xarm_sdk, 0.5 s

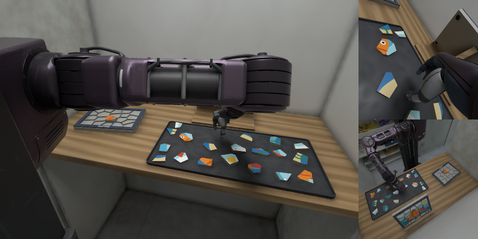R 342 -487 887, 2 1 -100, 97 25 3, 26, tips 12 12 104, 13 66 105, 5 37 63, -8 34 55, -18 33 50. Base. Camera -299 -332 1307, 87 -1 -50, -1 -100 0
arm.set_servo_cartesian([342.5, -486.7, 887.1, 178.5, -0.4, 104.5])
arm.set_gripper_position(278)
arm.move_thumb(12.4, 12.4, 104.1)
arm.move_index(12.9, 65.9, 105.2)
arm.move_middle(5.1, 36.7, 62.8)
arm.move_ring(-8.1, 33.8, 55.5)
arm.move_little(-17.9, 32.9, 50.2)
base.move(0.0, 0.0, 0.0)

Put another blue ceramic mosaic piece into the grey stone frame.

arm.set_servo_cartesian([293.7, -616.1, 868.6, 178.5, -0.1, 82.4])
arm.set_gripper_position(275)
arm.move_thumb(12.2, 12.2, 104.4)
arm.move_index(13.0, 66.1, 105.3)
arm.move_middle(5.4, 36.7, 62.5)
arm.move_ring(-8.9, 33.3, 55.0)
arm.move_little(-17.7, 32.9, 50.3)
base.move(-0.1, 0.1, 0.0)
